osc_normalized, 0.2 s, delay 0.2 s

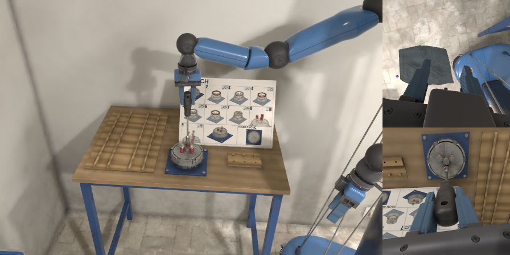R 716 -223 287, -1 -1 -100, 100 3 -1, 31. L 286 215 144, 34 0 -94, -45 -88 -17, 50. Base. Camera 748 906 920, -3 -83 -56, -100 4 1

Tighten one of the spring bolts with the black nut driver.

[0.010, -0.003, 0.006, -0.005, 0.008, -0.426, 0.54, 0.000, 0.000, 0.000, 0.000, 0.000, 0.000, -0.06, 0.000, 0.000, 0.000]
